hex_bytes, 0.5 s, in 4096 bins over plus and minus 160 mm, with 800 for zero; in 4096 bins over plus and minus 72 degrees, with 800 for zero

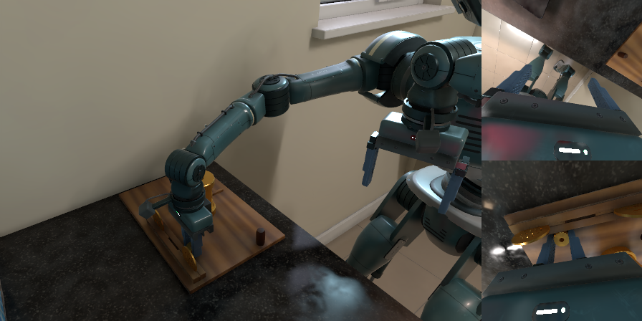R -111 559 544, -1 100 0, -60 -1 80, 26. L 266 338 451, 0 100 0, -79 0 61, 110. Base. Camera 586, 0 52 85, 100 1 0

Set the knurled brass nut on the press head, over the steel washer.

8038035B77FD7FF71EFFF800800800800800800000800800800
